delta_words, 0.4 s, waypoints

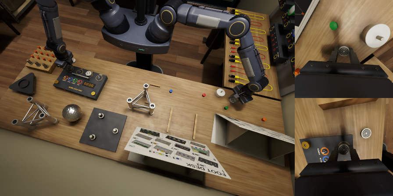R -505 802 568, -18 98 6, 30 0 95, 35. L 597 844 360, 0 100 0, -36 0 93, 34. Base. Camera 858, 3 92 40, 100 -3 0

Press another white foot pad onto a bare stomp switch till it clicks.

R down 10 tipaway 0 close 34 L right 0 close 34 B500500500
